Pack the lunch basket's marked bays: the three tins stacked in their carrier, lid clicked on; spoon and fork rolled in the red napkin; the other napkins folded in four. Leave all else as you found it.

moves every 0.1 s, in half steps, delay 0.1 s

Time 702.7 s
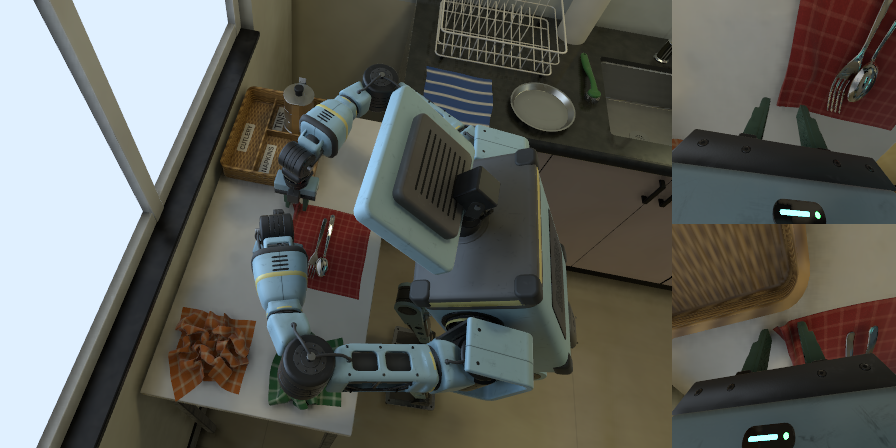C560 R495797433500600500598500480038e547734489 L488787379500600500598500481042e504726304

L553494516e502484508
L555496517500500500508
L555498515
L553500516500500500509
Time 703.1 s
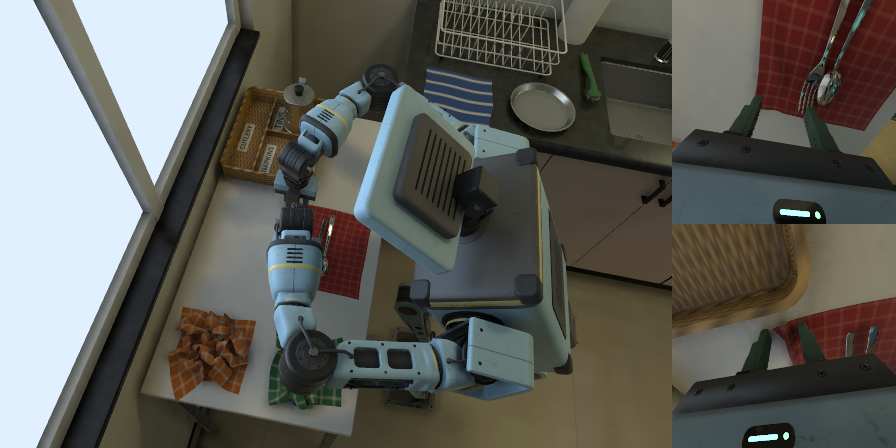C560 R495797433500600500598500480038e547733489 L499786383500600500598500481059e504724306

L553500516
L550504514500500500504
L539520511
L525536507
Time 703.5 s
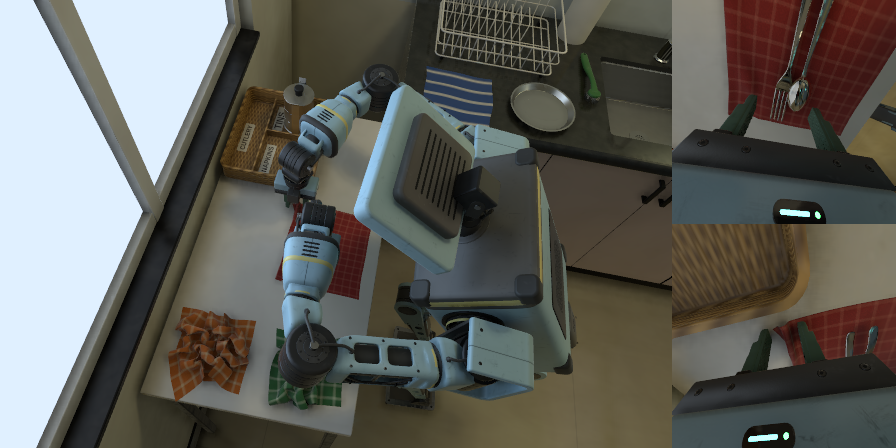C560 R495797433500600500598500480038e547734489 L509788386499600500598501481072e504724309

L514536504
L504528501e499510504
L500518500e499506502
L498510501e500502500
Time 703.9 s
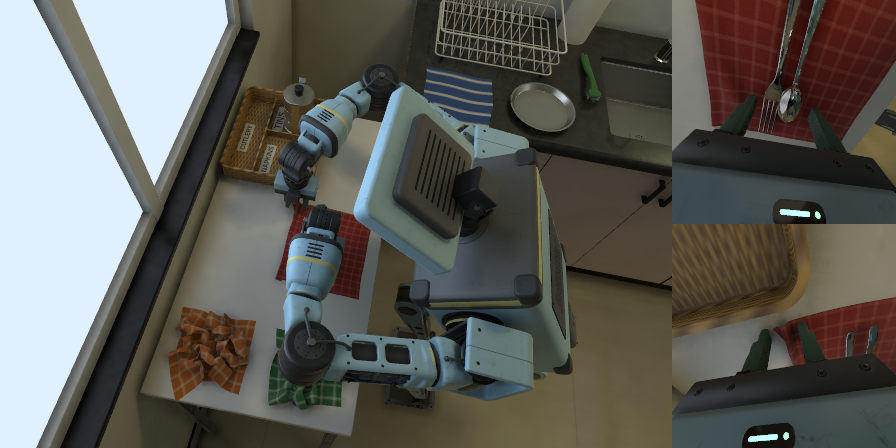C560 R495797433500600500598500480038e547734489 L511794386499600500598501481072e504727310

L498506501
L500508500
L500508500
L500506500499500498497
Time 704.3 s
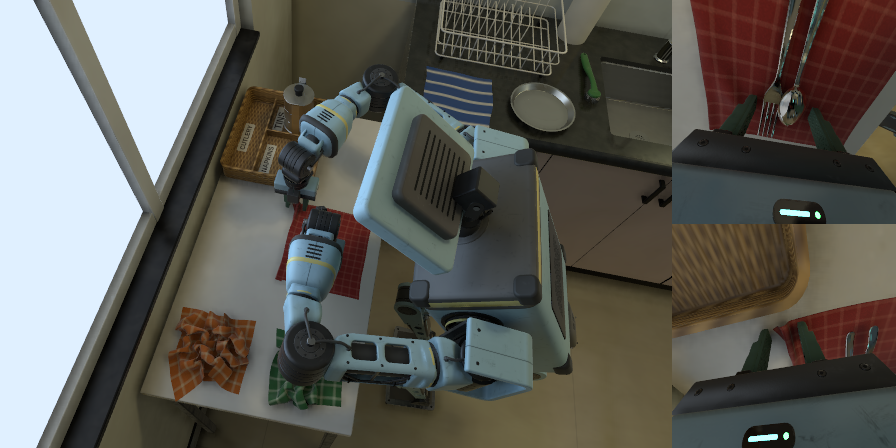C560 R495797433500600500598500480038e547734489 L511795386500600500598500481072e503728310

L498502501
L496500501500500500500
L494500502
L494500502500500500497
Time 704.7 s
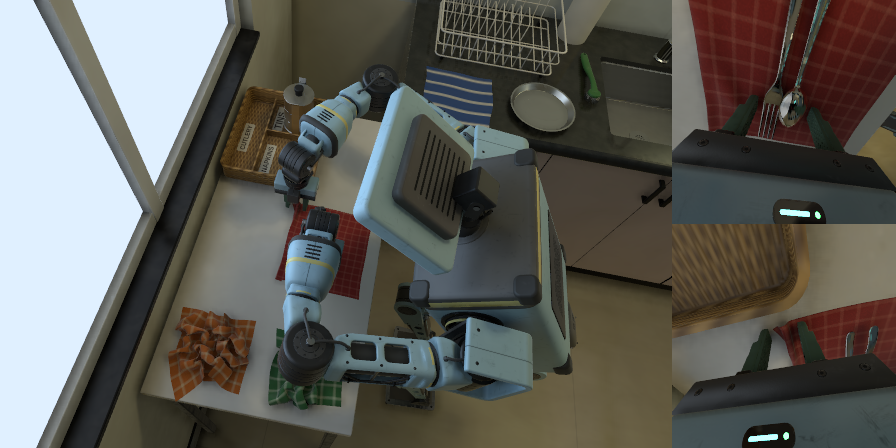C560 R495797433500600500598500480038e547734489 L511796387500600500598500480069e503728311

L494500502
L494500502500500500497
L496500499
L496500499500500500497
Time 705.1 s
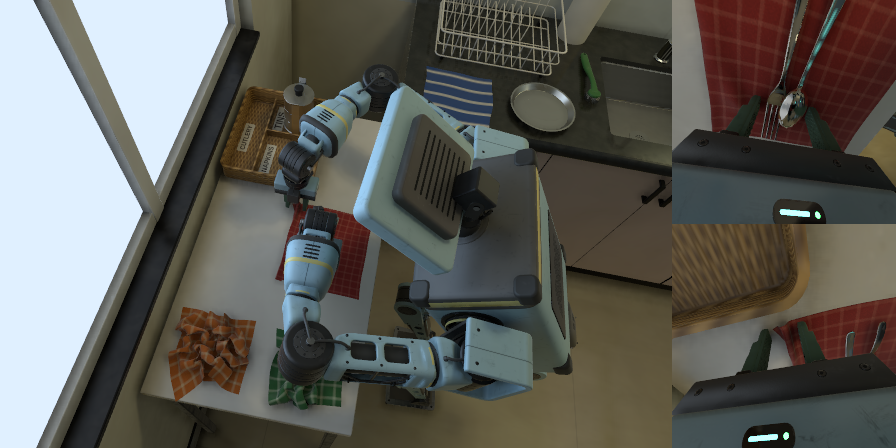C560 R495797433500600500598500480038e547734489 L510796387500600500598500481063e503728311

L496500501
L494500502500500500497
hold
L498500501500500500497
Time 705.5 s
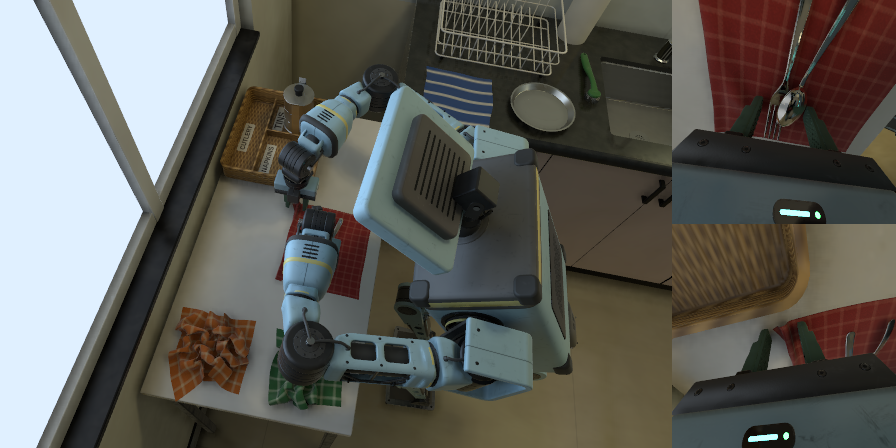C560 R495797433500600500598500480038e547734489 L509796387500600500598500480057e503728311

L500500500
L500500500500500500497
hold
L500500500500500500497
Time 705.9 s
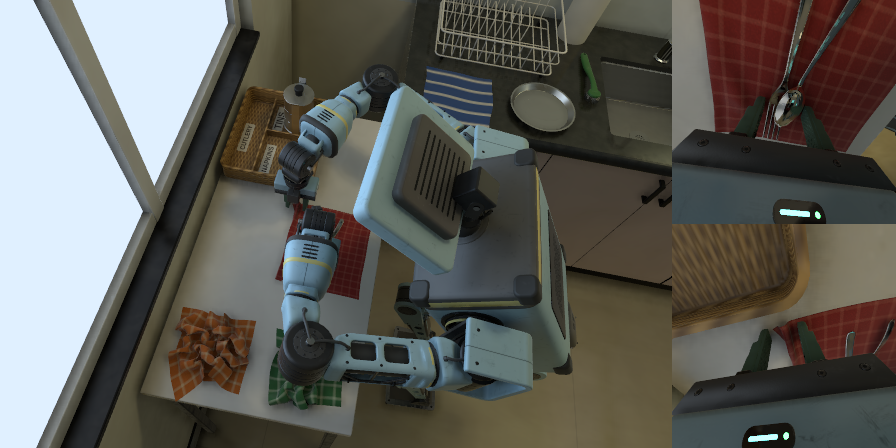C560 R495797433500600500598500480038e547734489 L509796387500600500598500480052e503728311

hold
L500500500500500500497
hold
L500500500500500500497
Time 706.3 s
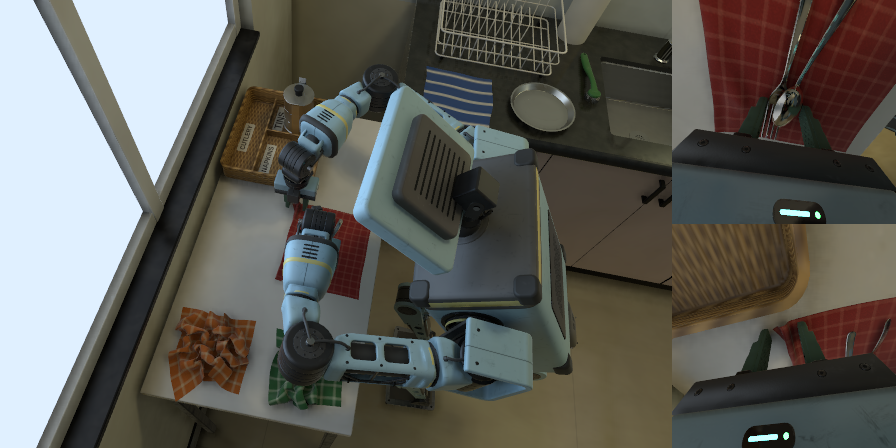C560 R495797433500600500598500480038e547734489 L509796387500600500598500480046e503728311

L500500500500500500512
hold
hold
hold
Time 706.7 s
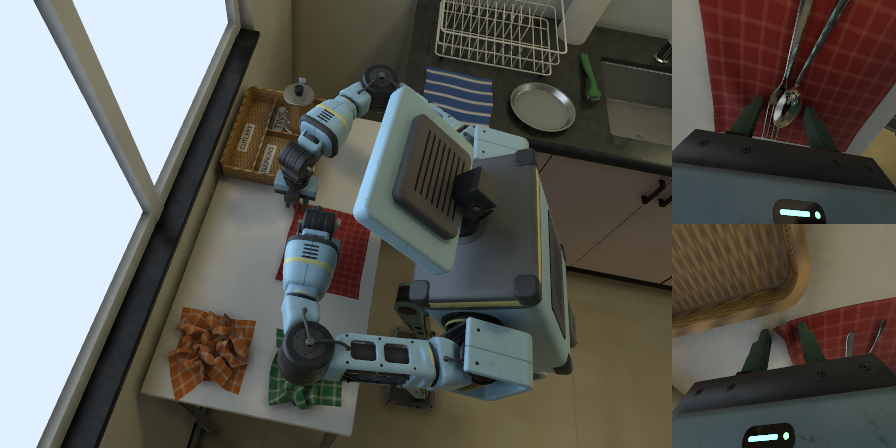C560 R495797433500600500598500480038e547734489 L509796387500600500598500480058e503728311

hold
L498492501
L498480501
L501468504500500500503
L505464509
L509474522
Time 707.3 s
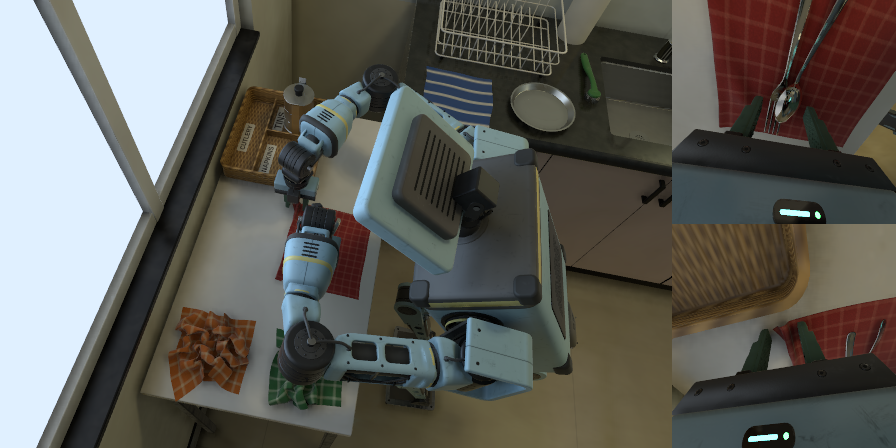C560 R495797433500600500598500480038e547734489 L509791387500600500598500480061e504725311

L515488535e503486532
L516498541
L517500543
L518502540
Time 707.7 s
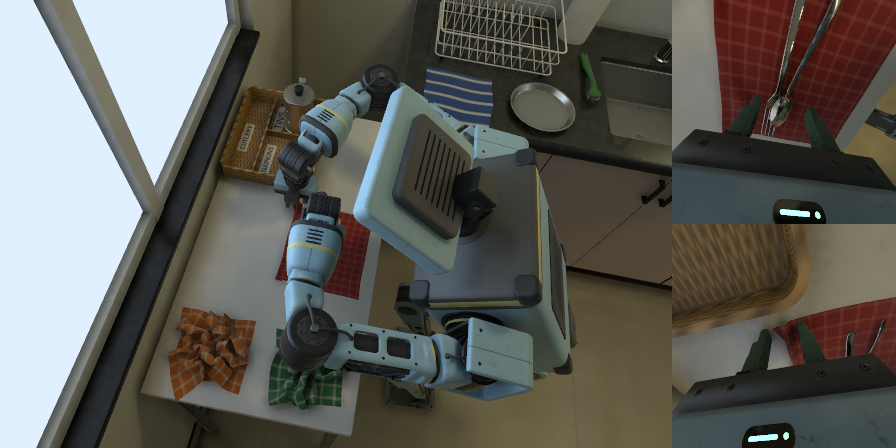C560 R495797433500600500598500480038e547734489 L512788395500600500598500480061e505724320

L518502540
L514514533
L509526524
L504528513
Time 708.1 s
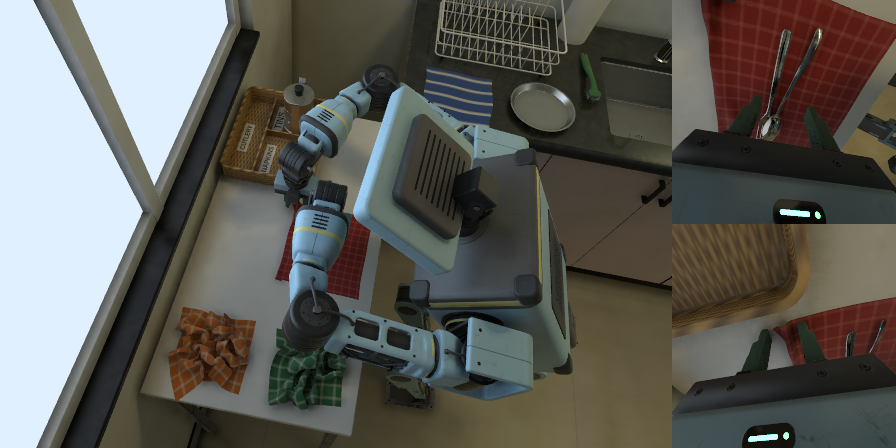C560 R495797433500600500598500480038e547734489 L515790403500600500598500480061e505726327

L501524504
L500518500
L498514501500500500497
L496508501
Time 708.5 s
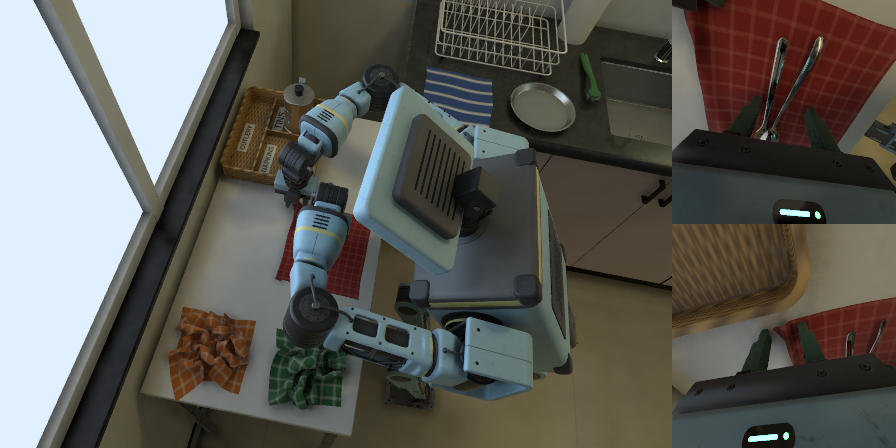C560 R495797433500600500598500480038e547734489 L516795404500600500598500480061e505729328

L496504501500500500497
hold
L496500499500500500497
L496500499
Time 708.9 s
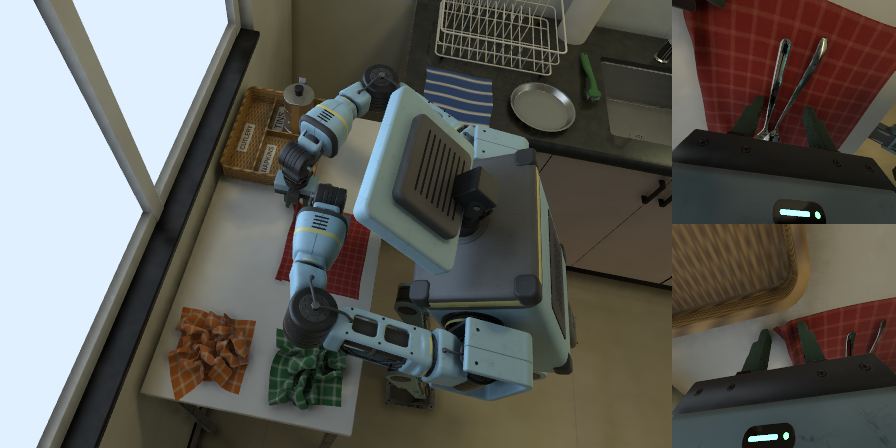C560 R495797433500600500598500480038e547734489 L515796404500600500598500480052e505729328

L494500502500500500497
hold
L496500501500500500497
L496500501
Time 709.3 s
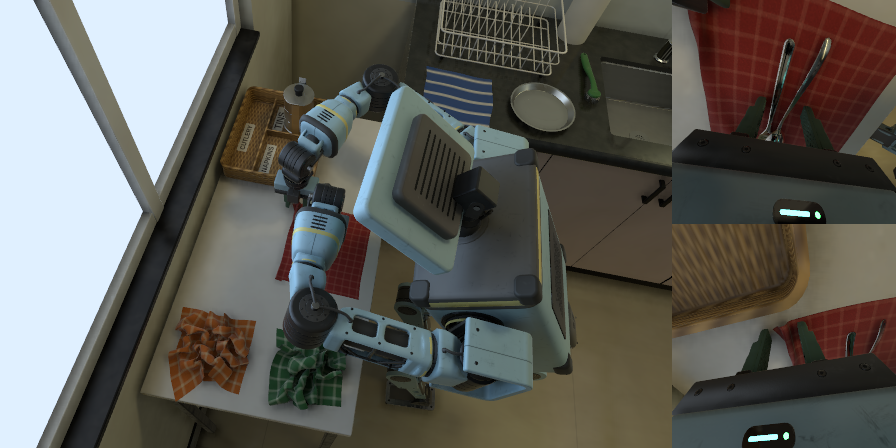C560 R495797433500600500598500480038e547734489 L514796404500600500598500480046e505729328

L494500502500500500497
L494500502
L496502501500500500497
L496502501
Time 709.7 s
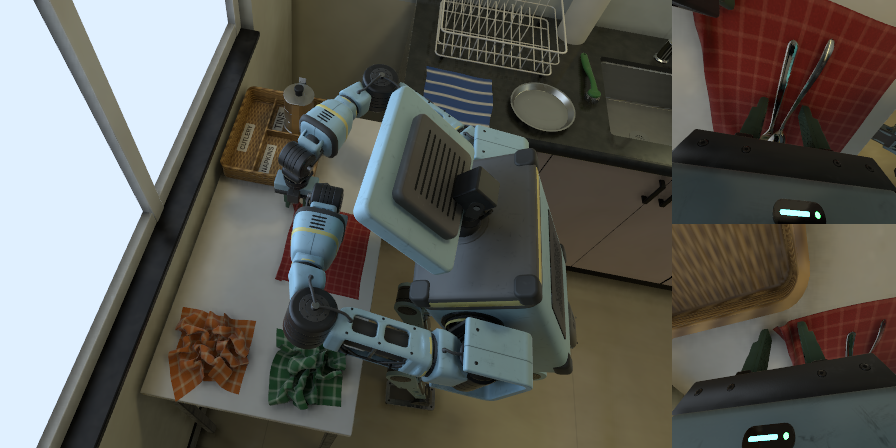C560 R495797433500600500598500480038e547734489 L513795404500600500598500480040e505729328

L496500501500500500497
Le501492502
Re500498500 L498500501500500500497
R500504500500500500497
